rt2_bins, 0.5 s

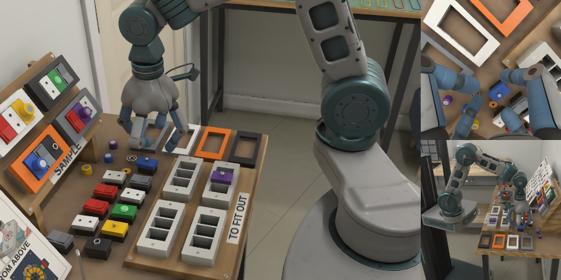R 520 -7 909, 0 0 -100, -25 97 0, 48, tips 0 -33 129, 33 0 158, 0 34 127, -32 0 158. Base. Camera 37 584 1453, 41 -70 -58, -86 -51 0

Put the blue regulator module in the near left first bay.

0 127 151 128 128 128 118 179 128 128 128 128 128 128 128 128 128 128 128 128 128 128 128
